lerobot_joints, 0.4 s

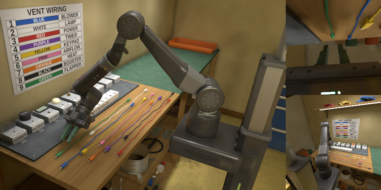R joints -19 60 76 76 52 55, 557 336 58, 2 82 -57, -100 2 0, 23. Torso joints 503. Base. Camera -54 988 695, 35 -83 -43, -90 -42 7
{"j1.pos": -19.1, "j2.pos": 59.6, "j3.pos": 76.3, "j4.pos": 75.9, "j5.pos": 52.4, "j6.pos": 55.4, "grip.pos": 21, "t1.pos": 502.8, "forward.pos": 0.0, "left.pos": 0.0, "turn_left.pos": 0.0}

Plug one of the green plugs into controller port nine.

{"j1.pos": -22.1, "j2.pos": 63.1, "j3.pos": 73.2, "j4.pos": 78.0, "j5.pos": 50.2, "j6.pos": 55.4, "grip.pos": 21, "t1.pos": 502.8, "forward.pos": 0.1, "left.pos": 0.0, "turn_left.pos": 0.0}
